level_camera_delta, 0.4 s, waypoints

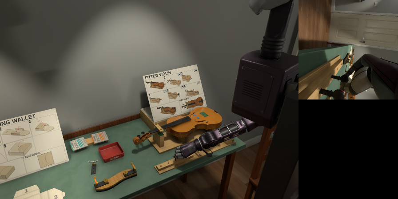R 134 855 930, -68 59 44, -61 -14 -78, 7, tips 13 25 105, 13 52 106, 6 37 62, -8 33 56, -18 33 50. Base. Camera 903, -1 49 87, 100 1 0

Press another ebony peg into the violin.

R500500500500500500493t500507500i502490499m499500500r500500499l500500500 B500500500
